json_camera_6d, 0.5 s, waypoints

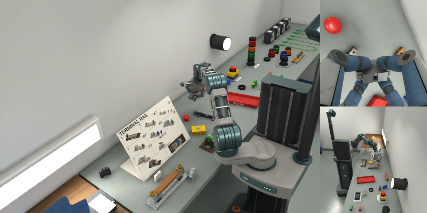R 220 -78 1964, -5 53 85, 54 -70 47, 21, tips 0 -20 155, 20 0 156, 0 20 155, -20 0 156. Base. Camera 2015, -9 -82 -56
{"arm": {"position": [0.220, -0.078, 1.964], "rotation": [-0.842, -0.481, 0.245, 0.537, -0.702, 0.468], "gripper": 0.021, "thumb": [0.000, -0.020, 0.155], "index": [0.020, 0.000, 0.156], "middle": [0.000, 0.020, 0.155], "ring": [-0.020, 0.000, 0.156]}, "base": [0.000, 0.000, 0.000]}

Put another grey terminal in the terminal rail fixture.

{"arm": {"position": [0.368, -0.009, 1.894], "rotation": [-0.992, -0.122, 0.017, 0.106, -0.776, 0.622], "gripper": 0.007, "thumb": [0.000, -0.002, 0.146], "index": [-0.008, 0.000, 0.139], "middle": [0.000, -0.008, 0.139], "ring": [0.008, 0.000, 0.139]}, "base": [0.000, 0.000, 0.000]}
